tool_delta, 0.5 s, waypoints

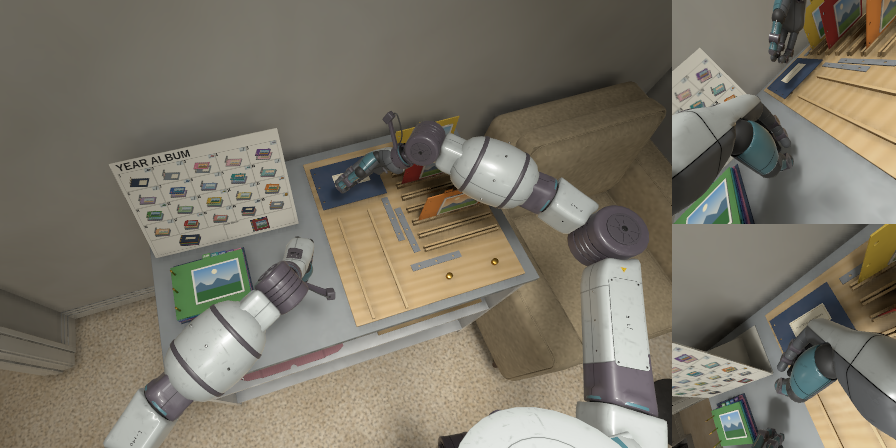R 16 924 576, -82 37 -44, 2 78 62, 13, tips 21 41 153, 30 74 154, 6 75 154. L -85 1001 361, 0 100 2, -5 1 -100, 12, tips 22 -42 153, 30 -74 155, 6 -75 154. Base. Camera 1080, 0 90 44, 100 0 0

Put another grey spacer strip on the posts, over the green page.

R506520305494507456501t501500500i500500500m500500500 L699465517500501476501t500500500i500500500m500500500 B500500500
